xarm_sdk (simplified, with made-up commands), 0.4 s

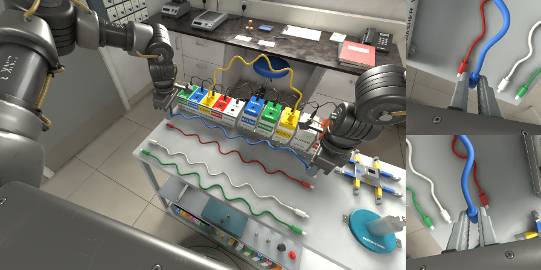R 474 -206 120, -1 -3 -100, 94 -35 0, 14. L 568 316 101, 0 3 -100, -100 -2 0, 14. Base. Camera 123 24 610, 60 20 -78, 32 -95 0
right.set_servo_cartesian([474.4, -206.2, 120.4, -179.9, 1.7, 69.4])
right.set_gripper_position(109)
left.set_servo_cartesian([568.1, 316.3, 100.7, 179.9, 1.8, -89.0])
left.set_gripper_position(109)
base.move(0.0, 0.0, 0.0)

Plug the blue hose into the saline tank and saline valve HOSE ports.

right.set_servo_cartesian([524.7, -182.0, 175.2, -180.2, -23.1, 56.6])
right.set_gripper_position(1)
left.set_servo_cartesian([609.6, 294.1, 135.5, 179.8, -23.1, -76.1])
left.set_gripper_position(0)
base.move(0.1, 0.0, 0.0)
